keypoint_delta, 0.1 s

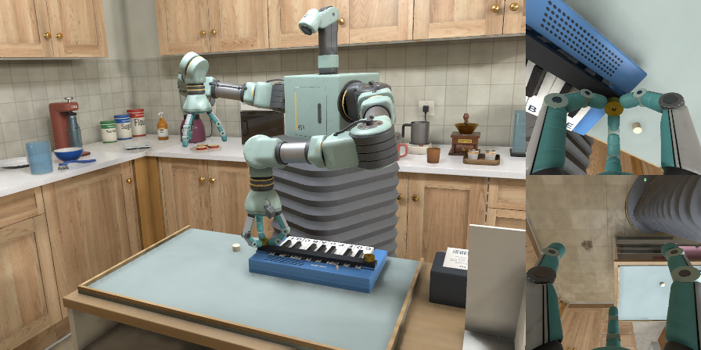R -222 228 1512, 0 100 0, 55 0 -83, 142, tips 0 -82 147, 71 41 147, -71 41 147. L -14 443 1087, 0 100 0, -75 0 -67, 20, tips 0 18 131, 15 -10 131, -16 -9 132. Base. Camera 505, -1 23 97, 100 4 0

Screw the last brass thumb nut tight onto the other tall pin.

R500500500 L500499499504501525495500476t500496498i495503497m506503496 B500500500
